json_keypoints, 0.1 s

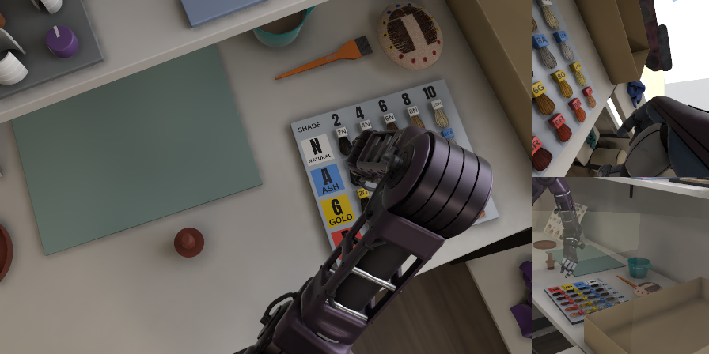R 9 -471 148, -42 32 -85, -61 -79 1, 23, tips 13 14 104, 13 65 106, 6 36 62, -8 34 55, -18 32 49. Base. Camera 126 -166 1130, 14 -19 -97, -81 -59 0
{"arm": {"points": [58.9, -508.5, 250.6, 22.3, -453.4, 148.1, -4.4, -487.7, 148.5], "thumb": [12.8, 14.5, 104.4], "index": [12.7, 64.7, 105.5], "middle": [5.6, 36.4, 62.1], "ring": [-8.0, 33.8, 55.1], "little": [-18.1, 32.4, 49.3]}, "base": [0.0, 0.0, 0.000]}

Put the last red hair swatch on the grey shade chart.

{"arm": {"points": [60.3, -502.4, 261.9, 23.8, -446.7, 159.8, -3.1, -481.0, 160.0], "index": [12.7, 65.0, 105.6], "middle": [5.6, 36.4, 62.2], "little": [-18.2, 32.5, 50.0]}, "base": [0.0, 0.2, 0.000]}
